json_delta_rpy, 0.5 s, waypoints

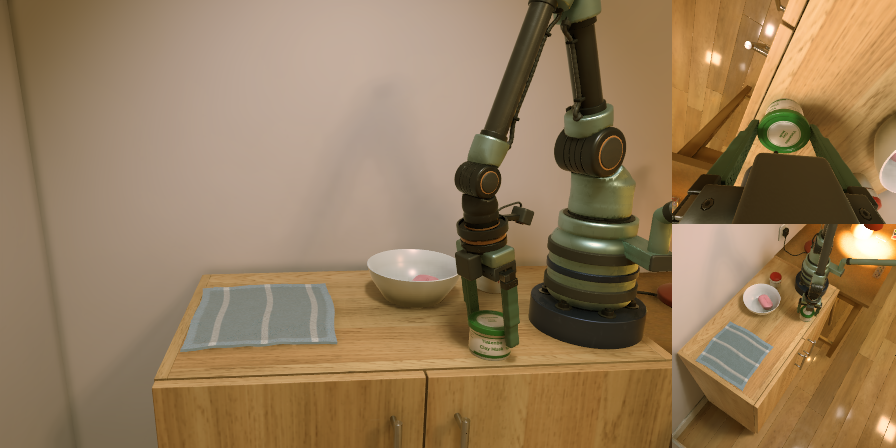R 189 78 41, -19 -8 -98, 37 -93 0, 72. Camera 473 793 409, -7 -96 -27, -100 7 0

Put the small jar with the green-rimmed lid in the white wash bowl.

{"arm": {"position": {"x": 11.2, "y": -23.7, "z": 29.1}, "rotation": {"roll": 0.6, "pitch": 0.0, "yaw": -5.0}, "grip": 0.85}}
